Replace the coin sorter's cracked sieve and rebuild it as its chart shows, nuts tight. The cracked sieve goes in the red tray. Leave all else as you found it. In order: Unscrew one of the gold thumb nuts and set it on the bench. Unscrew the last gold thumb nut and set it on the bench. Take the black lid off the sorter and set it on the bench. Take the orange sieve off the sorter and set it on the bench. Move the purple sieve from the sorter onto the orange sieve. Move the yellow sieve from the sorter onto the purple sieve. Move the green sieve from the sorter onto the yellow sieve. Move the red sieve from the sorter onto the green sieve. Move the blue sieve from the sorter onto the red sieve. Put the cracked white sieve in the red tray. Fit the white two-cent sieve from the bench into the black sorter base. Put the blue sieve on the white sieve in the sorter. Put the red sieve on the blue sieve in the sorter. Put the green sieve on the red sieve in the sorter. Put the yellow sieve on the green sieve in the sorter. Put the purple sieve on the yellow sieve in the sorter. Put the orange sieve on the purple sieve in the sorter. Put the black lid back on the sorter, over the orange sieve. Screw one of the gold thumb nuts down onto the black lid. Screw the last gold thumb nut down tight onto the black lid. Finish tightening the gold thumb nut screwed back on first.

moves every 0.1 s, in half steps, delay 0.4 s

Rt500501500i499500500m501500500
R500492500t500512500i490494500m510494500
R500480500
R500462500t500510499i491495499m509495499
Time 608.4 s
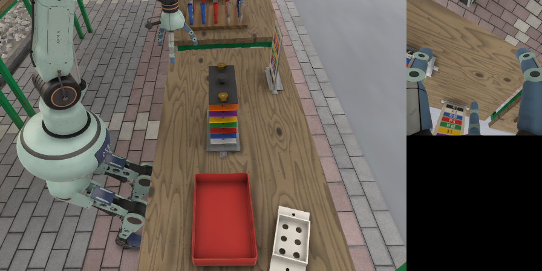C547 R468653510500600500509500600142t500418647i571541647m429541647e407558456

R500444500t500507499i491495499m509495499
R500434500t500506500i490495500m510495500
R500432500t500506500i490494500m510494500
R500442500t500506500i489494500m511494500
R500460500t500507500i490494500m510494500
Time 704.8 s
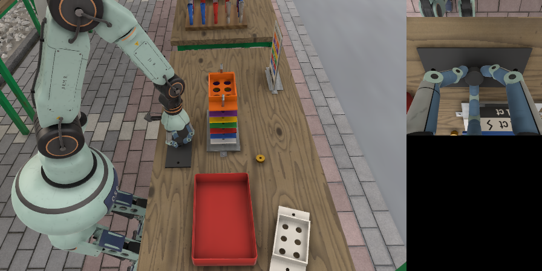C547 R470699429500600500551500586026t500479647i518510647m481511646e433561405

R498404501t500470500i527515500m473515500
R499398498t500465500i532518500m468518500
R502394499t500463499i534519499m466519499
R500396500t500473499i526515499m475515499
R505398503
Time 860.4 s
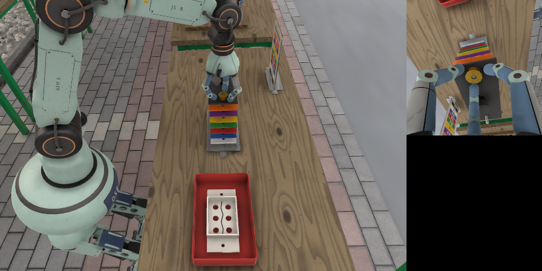C547 R510645427500600500421500562039t500472647i523514646m476513646e430559401

hold
hold
hold
Rt500506500i495497500m505497500
R500500500500504500500t500504500i499499500m502499500
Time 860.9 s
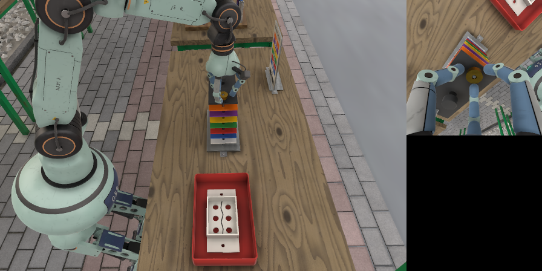C547 R510645427500600500401500484039t500472647i523514646m476513646e430559401

Rt500505498i494496498m506497498
R500500500500504500500t500505500i496498500m504498500
R500500500500504500500
R500500500500512500500t500498501i502501501m502499501
R498502501501550502500t500500499i499500500m500500501
R498502501500590500500t500505498i495497498m504497498
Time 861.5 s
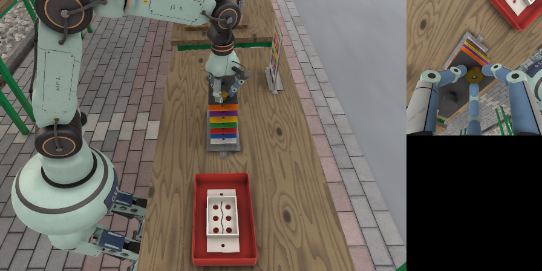C547 R510645427500600500401500486029t500477646i520511646m480511646e430559401

R500500500500606500500t500510496i489494495m509495495
R500500500500610500500t500511496i487493494m512493493
R499500498500612500500i489494495
R499498498500612500500
R499498498500612500500
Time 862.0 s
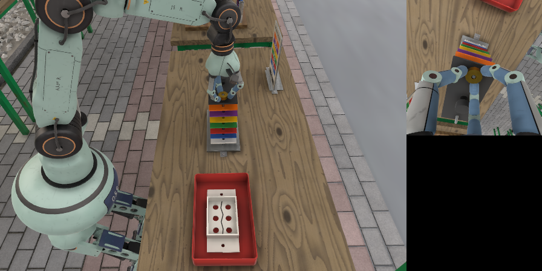C547 R510646428500600500406500533025t500479646i518510646m483511647e430559401

R500498500500612500500m510492494
R500498500500610500500
R499498498500612500500
R498498499500614500500
R498498501499610498500
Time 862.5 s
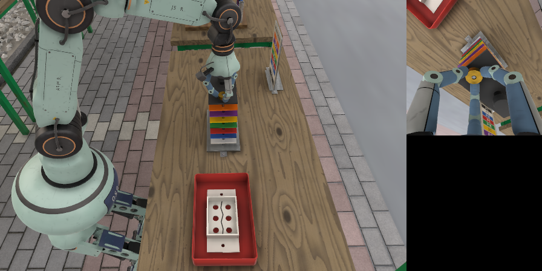C547 R510646427500600500481500598023t500480646i516510646m484511646e430559401

R498498501499612498500
R498498499502612499500
R498500501502612499500
R498498501500610500500
R498498501500612500500
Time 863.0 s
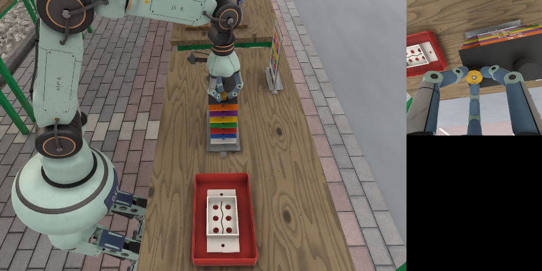C547 R510646427500600499575500566023t500480646i516511646m483511646e431559401

R498500501500612500500
R498498501500612500500
R498498501500610500500i490492495m510490495
R498500501499610498500
R498498501499610498500
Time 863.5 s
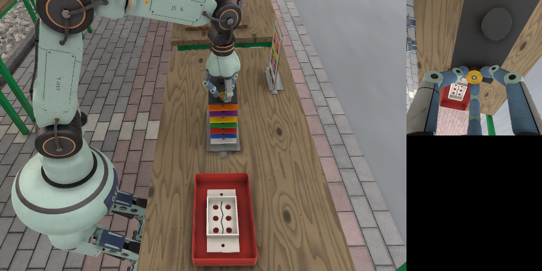C547 R510646427500600500595500468023t500481646i516511646m483511646e430559401

R498498501500612500500
R500500500502612499500
R500500500500612500500
R501498502500610500500
R501500502500612500500
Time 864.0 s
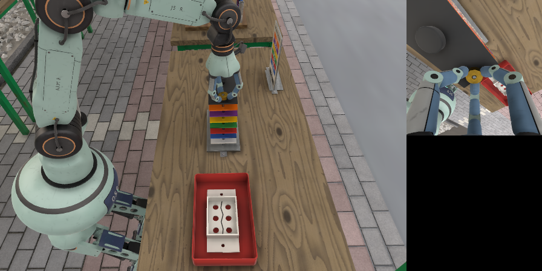C547 R510646427500600500520500402023t500480646i517510646m484511646e430559401

R500500500499604498500
R500500500500564500500
R500500500500524500500
R500500500500504500500t500508497i492495496m507492496
Rt500507497i494496496m506494496
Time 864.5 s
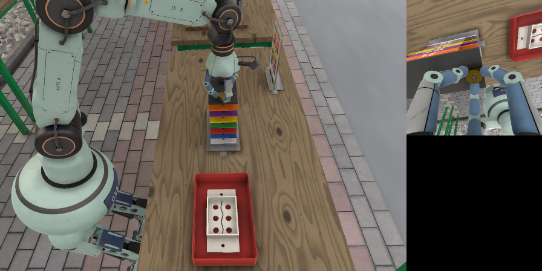C547 R510646427500600500425500434023t500480646i517510646m484510646e430559401

Rt500505498i495497498m504495498
R501500502500498500500t500502499i498499499m502498499
R500498500500490500500t500499500i501500500m499500500
R500500500500450500500t500497500i502501500m497501500
R500500500500410500500t500495500i504502500m496502500
R500500500500394500500t500494500i506502500m494504500
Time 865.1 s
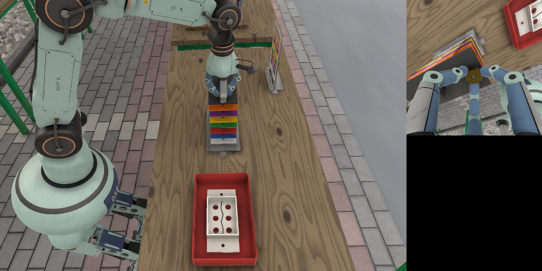C547 R510646427500600500414500449024t500480646i517510646m483510646e430559401

R500500500500388500500t500496500i505502500
R500500500500386500500m497502500
R500500500500388500500
R500500500500390500500
R500500500498386501500
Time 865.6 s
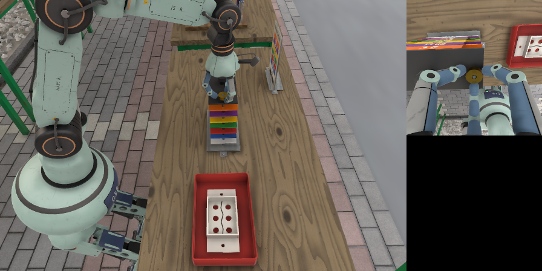C547 R510646427500600500454500411033t500474647i521513646m479512647e430559401

R500500500498386501500
R500500500501390502500
R500500500501388502500
R500500500500386500500
R500500500500388500500
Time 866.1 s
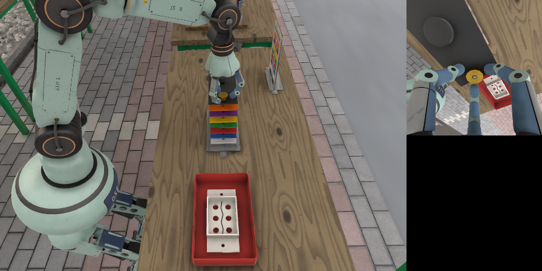C547 R510646427500600500555500417039t500472647i524514646m476514647e430559401

R500500500500390500500
R502500499500388500500
R500500500500388500500
R500500500498388501500
R500500500498388501500
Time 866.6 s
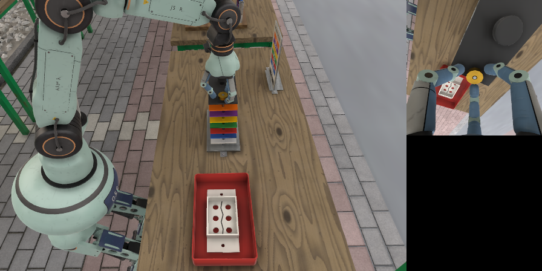C547 R510646427500600500600500506039t500472646i524514646m476514647e430559401

R500500500500386500500
R500500500500388500500
R500500500500388500500
R500500500498388501500
R500500500498388501500
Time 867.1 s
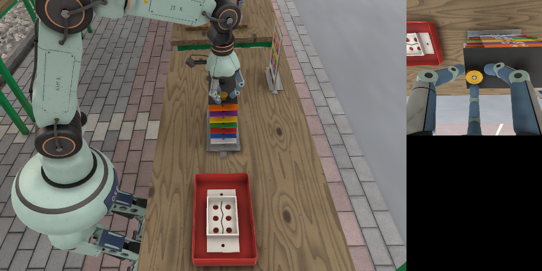C547 R510646427500600500544500590039t500472647i524514646m476514647e430559401

R500500500500390500500
R500500500500390500500
R500500500500386500500
R500500500500388500500
R500500500500396500500
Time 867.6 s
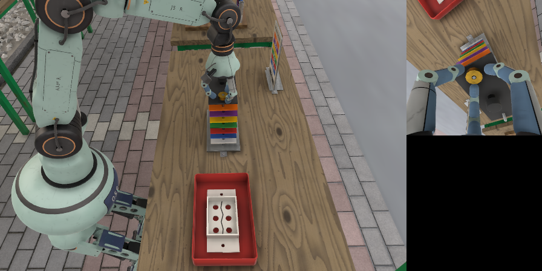C547 R510646427500600500443500582039t500472646i524514646m476514647e430559401

R500500500500436500500
R500500500500478500500
hold
hold
R500500500500502500500t500506500i495497500m505497500
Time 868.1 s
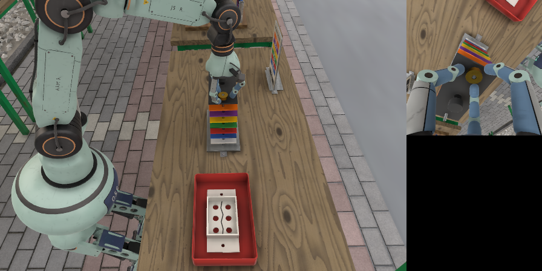C547 R510646427500600500400500494039t500472646i524514646m476514647e430559401

R500500500500504500500t500512500i490494500m510494500
R500500500500504500500t500506500i495497500m505497500
R500500500500504500500t500503499i495497498m505497498
R498500501500504500500t500505496i493496495m507496495
R498500501500512500500t500509495i490494494m511494494
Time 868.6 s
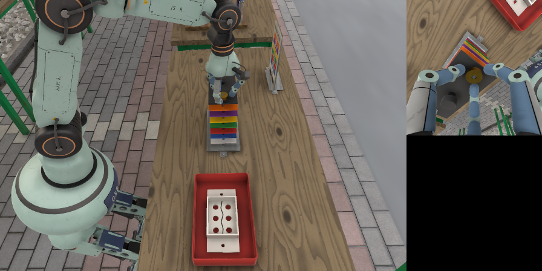C547 R510646427500600500401500485034t500475647i522513647m478513647e430559401

R500500500500548500500m509494495
R500498500500588500500i491496496
R500498500500608500500t500505498i494499498m504496498
R500498500500610500500t500506498i493498497m505495497
R500498500500612500500i492497497m507494497
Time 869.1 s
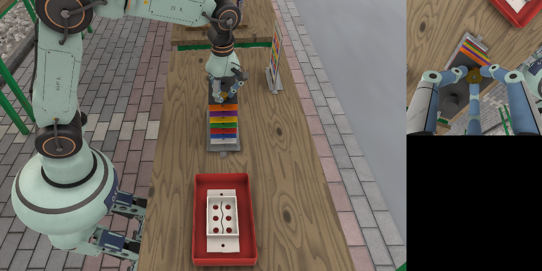C547 R510646427500600500400500496024t500479646i518509645m484510645e430559401

R500498500500610500500t500508497i491496496m508493496
R500498500500612500500
R500498500500612500500
R500498500500612500500m508493495
R498498501500612500500
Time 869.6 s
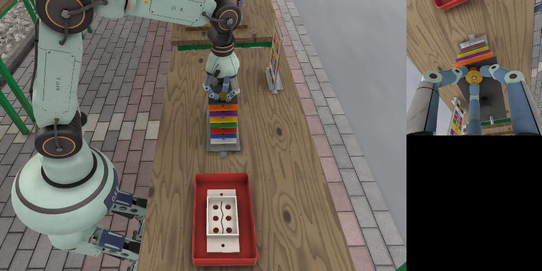C547 R510646427500600500442500582024t500479646i518509645m483510646e430559401

R498498501500610500500
R500498500500612500500
R500498500500612500500
R500498500501614498500
R500498500501612498500
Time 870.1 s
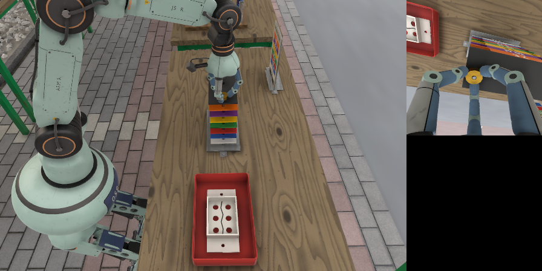C547 R510646427500600500542500591024t500480646i517509645m483510646e431559401

R498498501500610500500
R500498500500610500500
R500498500500610500500
R498498501500612500500
R498498501500612500500i491497496m508492495
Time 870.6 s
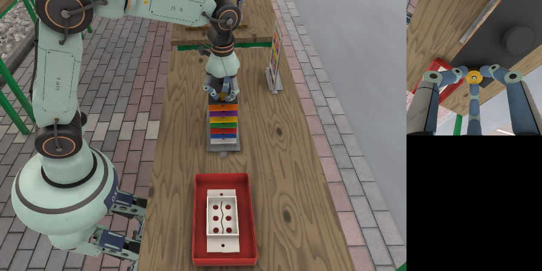C547 R510646427500600500600500509024t500480646i517509645m483510646e430559401

R498498501499612498500
R499498498499610498500
R498498499502610499500
R498498501502614499500
R498498501500612500500
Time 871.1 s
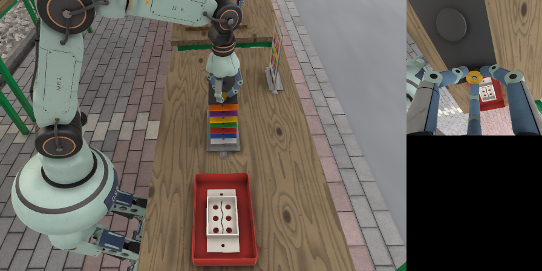C547 R510646427500600500557500418024t500480646i517510645m483510646e431560401

R498498501500612500500
R498498501500612500500
R498498501500606500500
R498498501500564500500
R498498501500522500500
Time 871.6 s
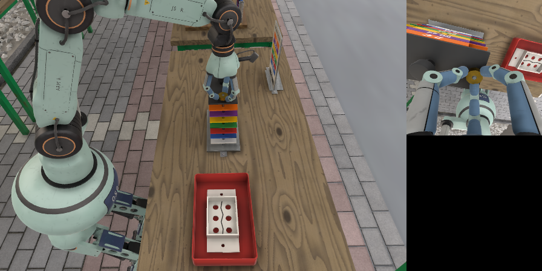C547 R510646427500600500459500409024t500480646i517510645m483510645e431559401

hold
hold
Rt500506498i493498497m505494497
R498498501500488500500t500502499i497499499m502498499
R498498501500450500500t500499500i501501500m499501500
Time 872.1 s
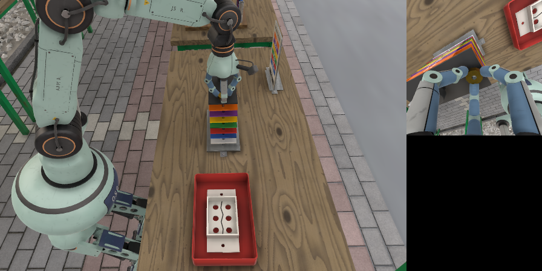C547 R510646427500600500414500449024t500480646i517510645m483510645e430559401

R498498501498410501500t500497500i503502500m497502500
R500500500498392501500t500496500i504502500m497503500
R500500500500388500500
R500500500500388500500m498501500
R500500500500390500500t500498500i502501500m498501500
R500500500501388502500i502501501m498501501
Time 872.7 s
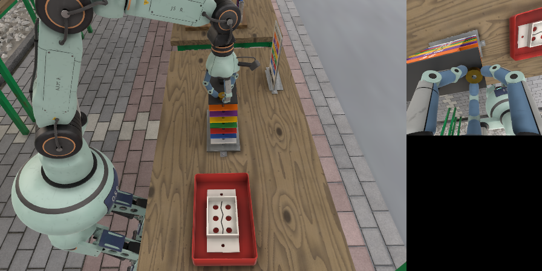C547 R510646427500600500437500422028t500478646i519511646m481510646e430559401

R500500500501386502500m498501501
R500500500500388500500
R500500500500388500500
R500500500500388500500
R502500499500390500500
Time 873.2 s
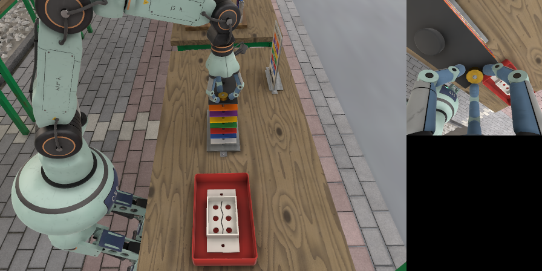C547 R510646427500600500536500407036t500473646i522513646m478513646e430559401

R500500500500388500500
R500500500498388501500
R500500500498388501500
R500500500500388500500
R500500500500388500500
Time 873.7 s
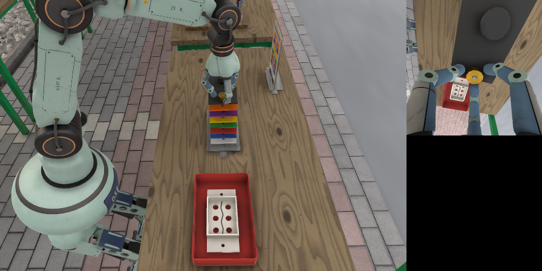C547 R510646427500600500599500485038t500473646i523513647m477513647e430559401

R500500500500388500500
R500500500498388501500
R500500500498388501500
R500500500501388502500
R500500500501390502500
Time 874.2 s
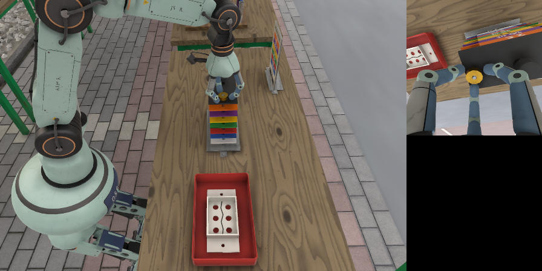C547 R510646427500600500562500579038t500473646i523513647m477513647e430559401

R500500500500388500500
R500500500500388500500
R500500500500388500500
R500500500500388500500
R500500500500390500500
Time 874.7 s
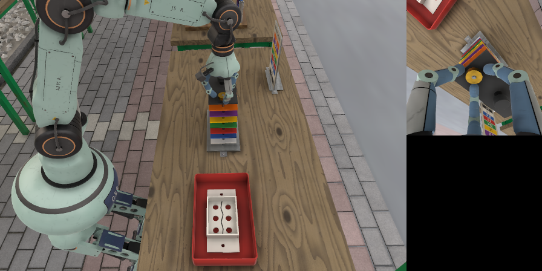C547 R510646427500600500463500593038t500473646i523513647m477513647e431559401

R500500500500396500500
R500500500500434500500
R500500500500476500500
hold
hold
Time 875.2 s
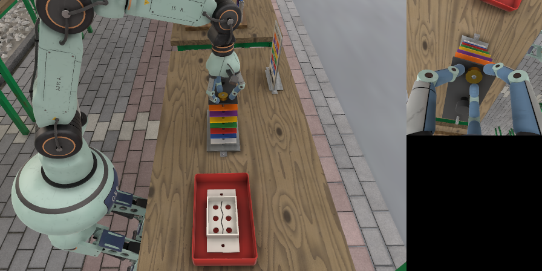C547 R510646427500600500401500514038t500473646i523513647m477513647e431559401

R500500500500502500500t500505500i495497500m505497500
R500500500500504500500t500503500i498499499m501499499
R500500500500504500500t500504499i494497498m506496498
R500500500500504500500t500504500i496498500m504498500
R500500500500504500500i497499501m503499501
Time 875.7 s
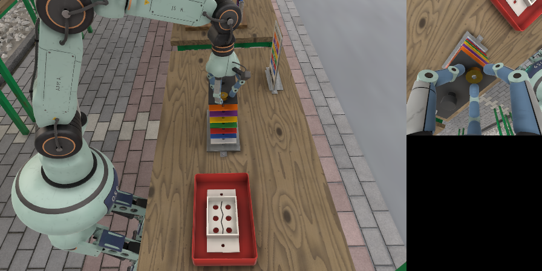C547 R510646427500600500401500484038t500473646i523513647m477513647e431559401

R500500500500512500500t500503501i498499501m498501501
R500500500500548500500t500501499i498499498m503498498
R500502500500588500500t500504497i493496496m508495496
R498502501500608500500t500505497i492496496
R498500501500612500500t500507497i491496496
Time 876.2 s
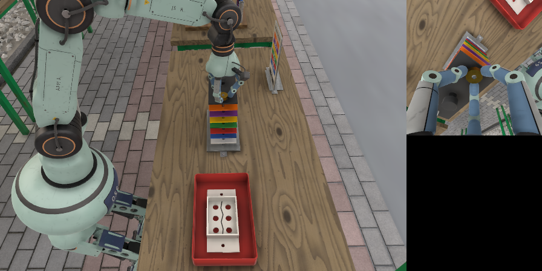C547 R510646427500600500401500488027t500479646i518511646m481511646e431559401

R500500500500612500500i490496496m508495497
R500500500500612500500t500509497i489496495m509495496
R500500500500612500500
R500500500500612500500
R498500501500612500500
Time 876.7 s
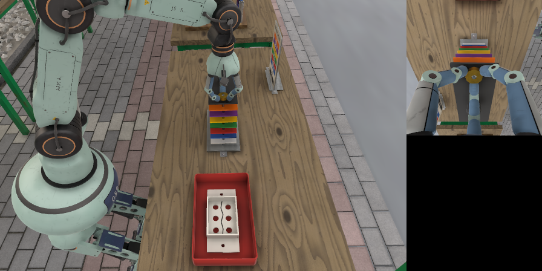C547 R510646427500600500420500560024t500479646i518509645m483510645e431559401

R498500501500612500500
R500500500500612500500
R500500500500612500500
R500500500500612500500
R500500500500614500500
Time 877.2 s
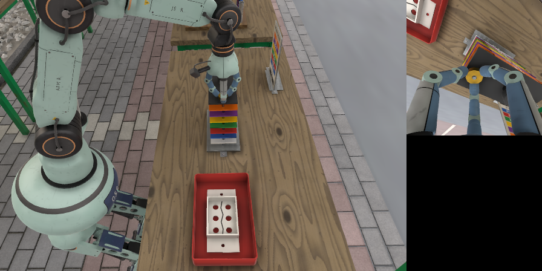C547 R510646427500600500512500599024t500480646i517509645m483510646e430559401

R500500500500612500500
R500500500500610500500
R500500500500612500500
R500500500499610498500
R500500500499612498500
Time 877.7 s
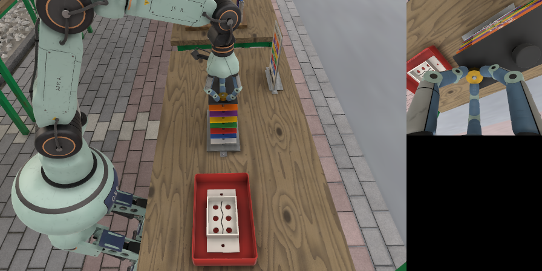C547 R510646427500600500592500539024t500480646i517509645m483510646e431559401

R500500500502612499500
R500500500502610499500
R500500500500612500500
R500500500500610500500
R500500500500612500500i489496495m508493496
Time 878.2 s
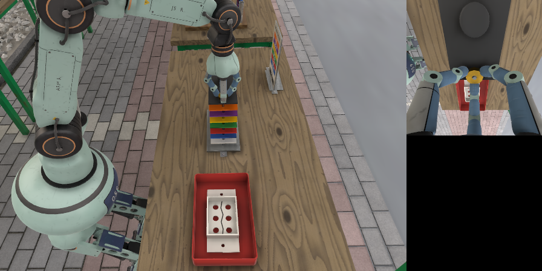C547 R510646427500600499580500440024t500480646i517509645m483510646e431559401

R500500500499612498500
R500500500499612498500
R498500501500612500500
R498500501500606500500
R498500501500566500500
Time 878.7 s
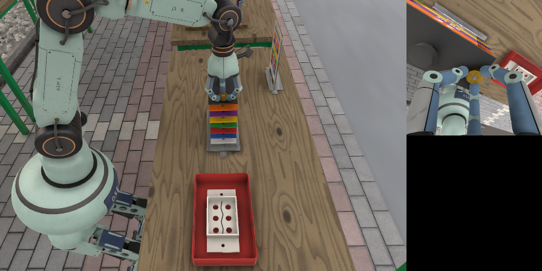C547 R510646427500600500489500401024t500480646i517509645m483510646e431560401

R498500501500522500500
hold
hold
R498498501t500506497i492497496m506496497
R498494501t500502499i497499499m502499499
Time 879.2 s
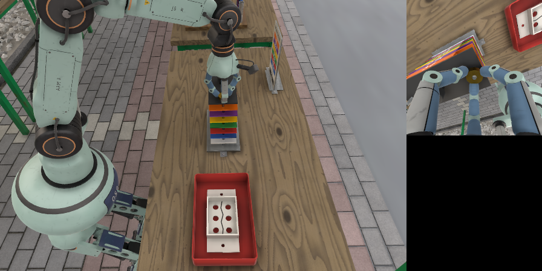C547 R510646427500600500415500448024t500480646i517510645m483509645e431559401

R498480501t500499500i501501500m499501500
R500464500500496500500t500497500i502502500m497502500
R499448504500482500500t500495500i504502500m495503500
R500442515500462500500t500491501i508505501m491505501
R502440541500438500500t500492501i508504501
R503448570500420500500m495503501
